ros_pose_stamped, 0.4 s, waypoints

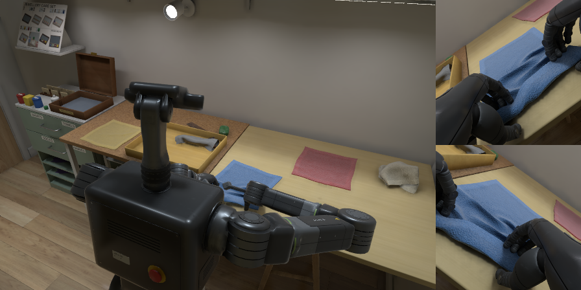R 462 -85 769, 11 19 -98, 98 16 14, 36, tips 14 21 124, 21 72 125, 4 72 125, -13 73 122, -27 74 109. L 439 62 770, 11 -19 -98, -98 15 -14, 36, tips 15 -21 125, 21 -72 125, 4 -73 125, -13 -72 121, -27 -75 109. Base. Camera -379 -359 1602, 76 36 -54, 43 -90 -1
right_pose: {position: {x: 0.4621, y: -0.0847, z: 0.7692}, orientation: {x: -0.640, y: -0.761, z: -0.108, w: 0.018}}
right_gripper: {position: 0.0364}
right_thumb: {thumb_x: 0.0144, thumb_y: 0.0209, thumb_z: 0.1239}
right_index: {index_x: 0.0210, index_y: 0.0722, index_z: 0.1254}
right_middle: {middle_x: 0.0039, middle_y: 0.0723, middle_z: 0.1252}
right_ring: {ring_x: -0.0125, ring_y: 0.0729, ring_z: 0.1217}
right_little: {little_x: -0.0274, little_y: 0.0745, little_z: 0.1092}
left_pose: {position: {x: 0.4394, y: 0.0619, z: 0.7695}, orientation: {x: 0.641, y: -0.760, z: 0.109, w: 0.019}}
left_gripper: {position: 0.0362}
left_thumb: {thumb_x: 0.0148, thumb_y: -0.0213, thumb_z: 0.1248}
left_index: {index_x: 0.0209, index_y: -0.0723, index_z: 0.1254}
left_middle: {middle_x: 0.0044, middle_y: -0.0728, middle_z: 0.1250}
left_ring: {ring_x: -0.0126, ring_y: -0.0723, ring_z: 0.1211}
left_little: {little_x: -0.0274, little_y: -0.0748, little_z: 0.1092}
base: {forward: 0.0000, left: 0.0000, turn_left: 0.000}

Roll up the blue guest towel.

right_pose: {position: {x: 0.4442, y: -0.0843, z: 0.7692}, orientation: {x: -0.640, y: -0.761, z: -0.108, w: 0.020}}
right_gripper: {position: 0.0361}
right_thumb: {thumb_x: 0.0154, thumb_y: 0.0209, thumb_z: 0.1239}
right_index: {index_x: 0.0209, index_y: 0.0717, index_z: 0.1254}
right_middle: {middle_x: 0.0039, middle_y: 0.0723, middle_z: 0.1253}
right_little: {little_x: -0.0275, little_y: 0.0742, little_z: 0.1092}
left_pose: {position: {x: 0.4260, y: 0.0622, z: 0.7675}, orientation: {x: 0.641, y: -0.760, z: 0.108, w: 0.020}}
left_gripper: {position: 0.0359}
left_thumb: {thumb_x: 0.0147, thumb_y: -0.0213, thumb_z: 0.1239}
left_index: {index_x: 0.0207, index_y: -0.0720, index_z: 0.1253}
left_middle: {middle_x: 0.0044, middle_y: -0.0720, middle_z: 0.1251}
left_ring: {ring_x: -0.0126, ring_y: -0.0719, ring_z: 0.1211}
left_little: {little_x: -0.0274, little_y: -0.0742, little_z: 0.1092}
base: {forward: -0.0002, left: -0.0005, turn_left: 0.000}
